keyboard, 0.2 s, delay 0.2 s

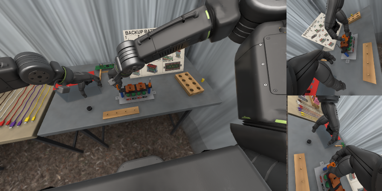R -116 336 311, 0 100 0, -75 1 66, 7, tips 14 29 104, 20 49 105, 4 49 105, -8 35 48, -18 34 44. L -234 350 299, 0 100 0, -56 0 -83, 68, tips 12 1 104, 20 -80 106, 5 -80 105, -9 -34 55, -18 -33 50. Base. Camera 507, 0 80 61, 100 0 0

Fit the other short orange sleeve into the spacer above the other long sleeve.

R> a2 f4 w7 x7 L> x1
